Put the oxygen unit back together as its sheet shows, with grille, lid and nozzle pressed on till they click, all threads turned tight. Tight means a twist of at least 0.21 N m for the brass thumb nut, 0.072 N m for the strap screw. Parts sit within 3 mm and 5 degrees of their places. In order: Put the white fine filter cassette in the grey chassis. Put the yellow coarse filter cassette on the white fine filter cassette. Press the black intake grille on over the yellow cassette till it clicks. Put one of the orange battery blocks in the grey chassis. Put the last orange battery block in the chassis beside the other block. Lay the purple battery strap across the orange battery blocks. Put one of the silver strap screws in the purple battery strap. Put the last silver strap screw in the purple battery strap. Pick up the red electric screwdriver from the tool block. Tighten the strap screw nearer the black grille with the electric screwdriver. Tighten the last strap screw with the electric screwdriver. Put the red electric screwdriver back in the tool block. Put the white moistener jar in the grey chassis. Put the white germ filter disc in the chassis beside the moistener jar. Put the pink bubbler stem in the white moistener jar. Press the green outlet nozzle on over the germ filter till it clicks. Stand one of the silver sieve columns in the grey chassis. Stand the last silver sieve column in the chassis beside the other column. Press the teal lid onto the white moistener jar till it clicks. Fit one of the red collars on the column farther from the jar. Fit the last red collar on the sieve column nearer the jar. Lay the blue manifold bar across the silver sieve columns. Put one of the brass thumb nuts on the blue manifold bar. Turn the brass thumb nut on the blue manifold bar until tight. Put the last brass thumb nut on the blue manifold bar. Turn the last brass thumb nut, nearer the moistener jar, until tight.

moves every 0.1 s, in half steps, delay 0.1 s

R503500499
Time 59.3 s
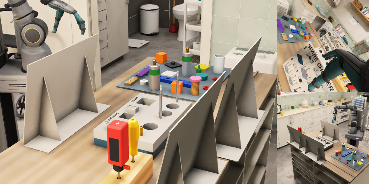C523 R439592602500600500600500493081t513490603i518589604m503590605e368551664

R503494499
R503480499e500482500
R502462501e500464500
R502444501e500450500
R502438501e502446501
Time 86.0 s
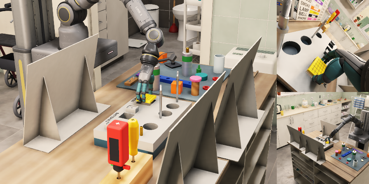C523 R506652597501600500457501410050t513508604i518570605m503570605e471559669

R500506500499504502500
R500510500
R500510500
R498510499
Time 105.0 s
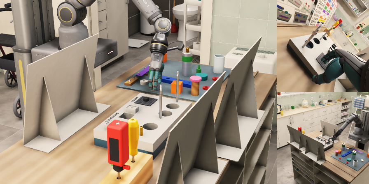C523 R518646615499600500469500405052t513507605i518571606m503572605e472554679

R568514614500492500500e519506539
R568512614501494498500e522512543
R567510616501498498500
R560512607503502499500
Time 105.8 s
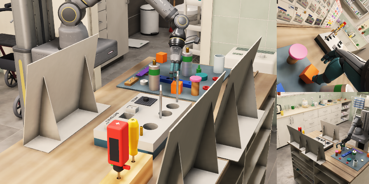C523 R537651648501600500472500404052t513507604i518571606m503572605e479559692

R502520505
R500514500
hold
hold
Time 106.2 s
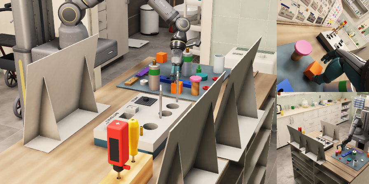C523 R537654650500600500471500404052t513507604i518571606m503572605e481561693

hold
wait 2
R501508498
R501518498
R501526498
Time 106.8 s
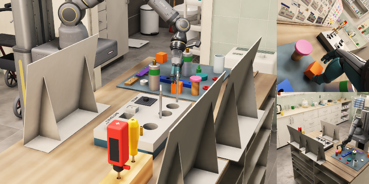C523 R537655650500600500471500404052t513507604i518571606m503572605e481562693

R501526498
R501518498
hold
hold
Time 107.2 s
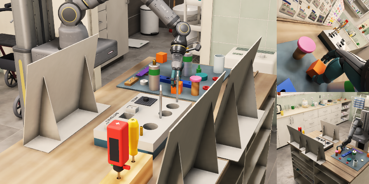C523 R538659650500600500471500404052t513507604i518571606m503572605e483564693

Rt500504500i500498500m500497500
Rt500506500i500496500m500495500
Ri500496500
Rt500505500i500495500m500495500
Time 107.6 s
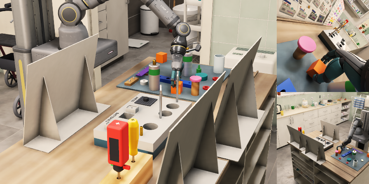C523 R538659650500600500471500404045t513511605i518569606m503569605e483564693

Rt500504500i500495500m500495500
Rt500504500i500495500m500495500
Rt500499500i500494500m500495500
Rt500503500i500498500m500499500
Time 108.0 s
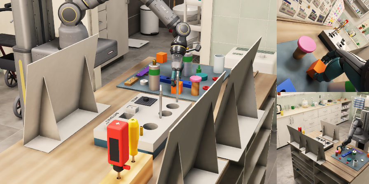C523 R538659650500600500471500404038t513514605i518564606m503564605e483564693

Rt500510498i500495499m500498499
Rt501518497i500492498m500497499
Ri500491498m500496499
Rt501518497i500489498m501493499
hold
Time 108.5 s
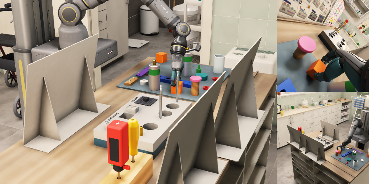C523 R538659650500600500471500404035t513515604i518563605m503564605e483564693

Rm500493498
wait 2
R498476495
R492452486
R480436458
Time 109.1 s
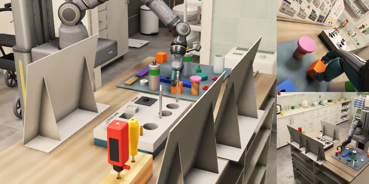C523 R538659650500600500471500404035t513515605i518563605m503563605e482564693

R466432427500498500500
R452438402
R442444388
R436452381
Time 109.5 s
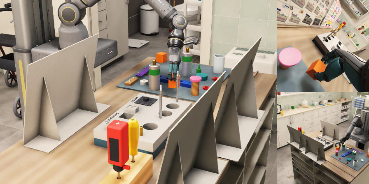C523 R533649640500600500472500404035t513515605i518563605m503563605e478557690

R435458381500502500500
R435462381
R433464380500504500500e468486449
R431468379500506500500t502517496i499489498e470492445
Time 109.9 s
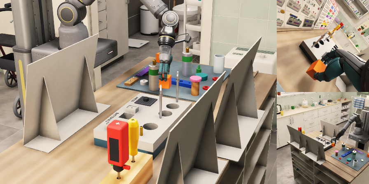C523 R523642621500600500471500404035t513515605i518563605m503563605e472553683

R429470378500506500500
R428476380500508500500
R426478380498508499500
R426484381498510499500
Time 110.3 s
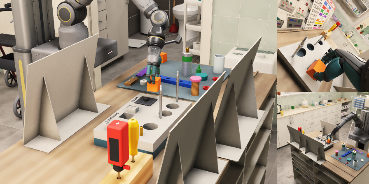C523 R512637601500600501468501405035t513515605i518563605m503563605e467552674

R424488381500510500500
R424496381500512500500
R426508386500514500500
R436524405498512499500
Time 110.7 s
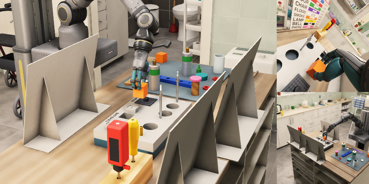C523 R500635582500600501463501407035t514515605i518563605m503563605e464555664

R451538427498510499500
R468542455
R483538476
R495528492
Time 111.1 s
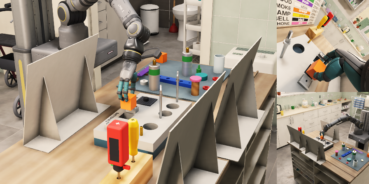C523 R491640569500600500457501410035t514515605i518563605m503563605e463563656

R499520497
hold
hold
hold
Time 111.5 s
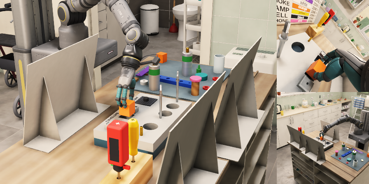C523 R490644567501600500457500410035t514515605i518563605m503563605e464565655

hold
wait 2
Rt500517496
hold
hold
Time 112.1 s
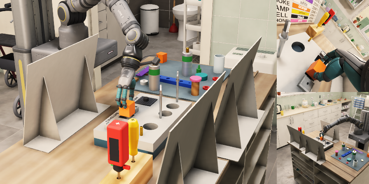C523 R490644567501600500457500410035t513515605i518563605m503563605e464565655

R499502502499498502500
R497506503499496502500
R497510503
R497510501
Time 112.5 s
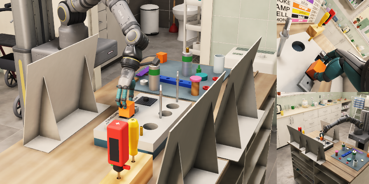C523 R490645568500600500458500409035t513515604i518563605m503563605e464565655

R499512502
R500510500
R500508500
hold
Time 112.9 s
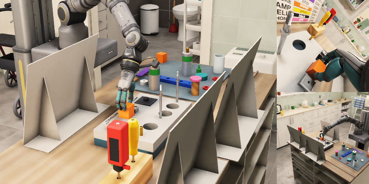C523 R490647568500600500459500409035t513515604i518563605m503563605e464566655

hold
hold
R500510500
R500520500
R500520500
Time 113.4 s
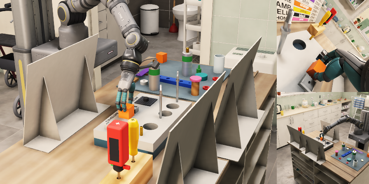C523 R490648568500600500459500409035t513515604i518563605m503563605e464566655

hold
hold
hold
hold
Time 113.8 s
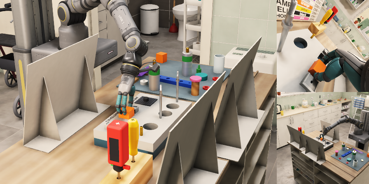C523 R490651568500600500459500409035t513515604i518563605m503563605e465568654

Rt500509498i500494499m500497499
Rt500499500i500499500m500499500
Ri500501500m500501500
Rt500499500i500502500m500502500
Rt500499500i500503500m500503500
Rt500498500i500504500m500504500
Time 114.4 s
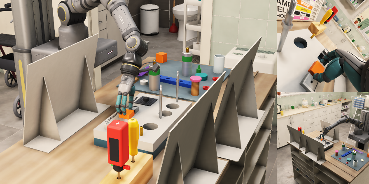C523 R490650568500600500459500409039t513513604i518564606m503564605e465568654

Rt500497500
Rt500498500
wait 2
R500488506500498500500t500496500i500504500m501504500
R501468513
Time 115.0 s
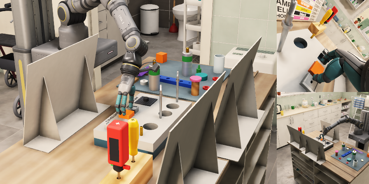C523 R490650568500600500459500409045t513511605i518568606m503568605e465568654

R502452539500494500500t500497500
R505446575500490500500m500501500
R508452608500484500500e482408575
R510462630502480501500
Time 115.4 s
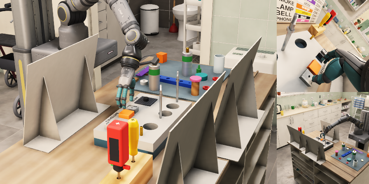C523 R490644573500600499461499408052t513507605i518572606m504572605e464560659

R511472639502478501500
R514478642502476501500
R513482644502476501500
R515486645502476501500
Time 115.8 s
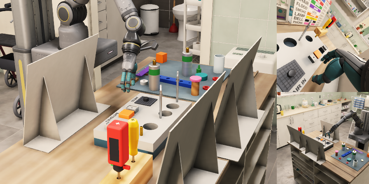C523 R492639594500600499472499404052t513507605i518572606m504572605e461546673

R515488645502476501500
R518490644502474501500
R518492644502474501500
R518494642502474501500
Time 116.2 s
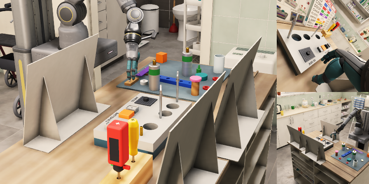C523 R495637618500600499486499401052t513507605i518572606m504572605e454538686

R520496643502474501500
R522496643502472501500
R522498643502472501500
R523500642502470501500
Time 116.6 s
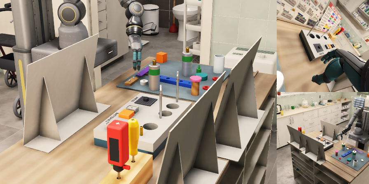C523 R498636641500600500501500400052t513507605i518572606m504572605e446534694

R525500642502470501500
R527502641502470501500
R527504641502470501500
R527506641502470501500
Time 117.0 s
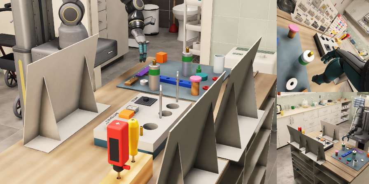C523 R502636665500600500518500402052t513507605i518572606m504572605e441532698

R527508641502468501500
R530508640500468500500
R532510639500466500500
R534512640502466501500
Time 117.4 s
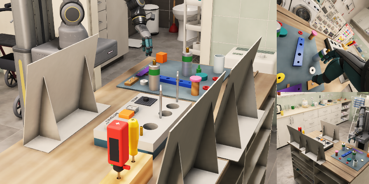C523 R506637688500600500534500406052t513507605i518572606m504572605e442533702

R533514637502466501500
R535518638502464501500
R536520636502464501500
R537524637503464499500
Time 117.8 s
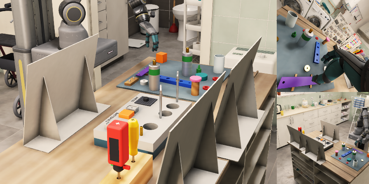C523 R512639711500600500552500415052t513507605i518572606m504572605e448535708

R540528635503462499500
R541534632503462499500
R539540620502464501500
R536546602502468501500
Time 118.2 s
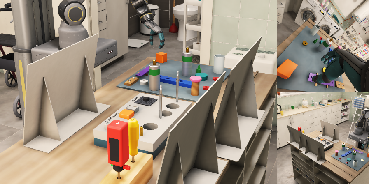C523 R518644733500600500568500427052t513507605i518572606m504572605e456540715

R528548573501476498500
R518544543501484498500
R509534521
R504524506
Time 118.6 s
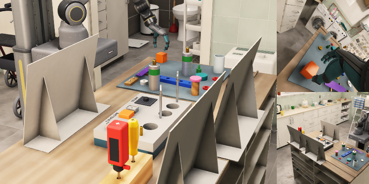C523 R523651747499600500579500438052t513507605i518572606m504572605e463548722

R502514501
R501508498
hold
hold
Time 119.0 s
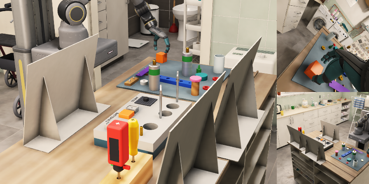C523 R524655748500600500580500439052t513507605i518572606m504572605e464550724

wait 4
R501498496
hold
hold
hold
R501508496
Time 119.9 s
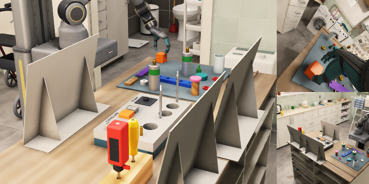C523 R524655748500600500580500439052t513507605i518572606m504572605e464550724

R504518495
R504524495
R501526496
hold
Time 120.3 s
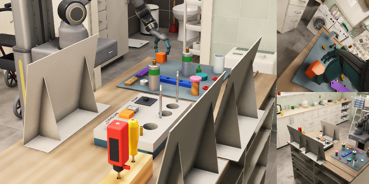C523 R524657748500600500579500439052t513507605i518572606m504572605e465551724

R501510498
hold
Rt500503500i500498500m500497500
Rt500505500i500496500m500495500
